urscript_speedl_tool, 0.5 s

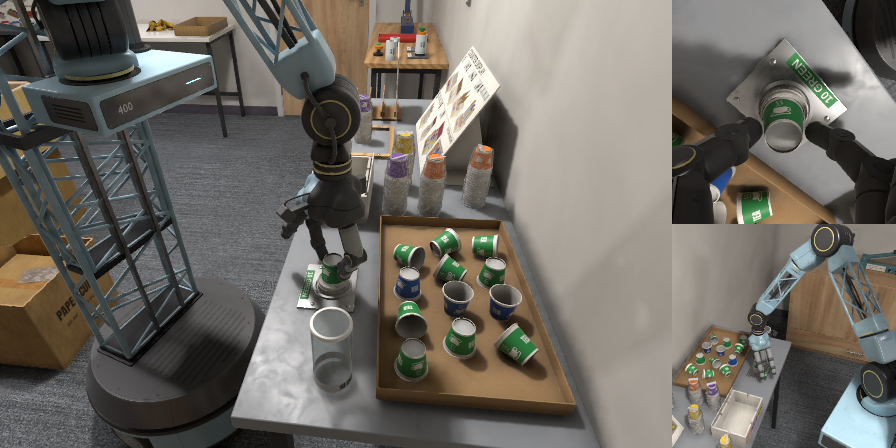R -14 474 562, -2 100 1, -59 -1 81, 40, tips 0 -33 176, 30 114 166, 0 31 178, -30 114 166. Base. Camera 1387, -1 58 82, 100 2 0

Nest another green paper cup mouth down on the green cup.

speedl(in_tool([-0.135, -0.032, -0.041, -0.01, -0.35, -0.04]), a=5)
rq_move(167)
set_thumb([0.000, -0.012, 0.000])
set_index([0.000, 0.015, -0.011])
set_middle([0.000, 0.013, 0.000])
set_ring([0.000, 0.015, -0.011])
set_base([0.000, 0.000, 0.000])
